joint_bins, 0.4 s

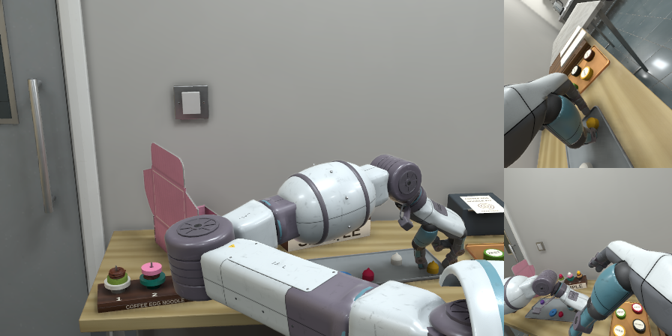R joints 93 33 -17 130 67 -81 69, 633 -31 310, 7 78 -62, 94 15 29, 119, tips 21 -14 152, 30 130 154, 6 130 155. L joints 120 53 -80 110 90 -56 -31, 755 120 30, 31 4 -95, -16 99 -1, 17, tips 22 -32 153, 22 -85 155, 9 -54 93. Torso joints 276. Base. Camera -535 402 660, 95 9 -31, 8 -100 -2

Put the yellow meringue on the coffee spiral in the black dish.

128 128 128 128 128 128 128 255 128 128 128 128 128 128 128 128 128 128 128 128 128 128 128 128 12 128 124 128 129 134 128 128 128 128 128 128 128 128
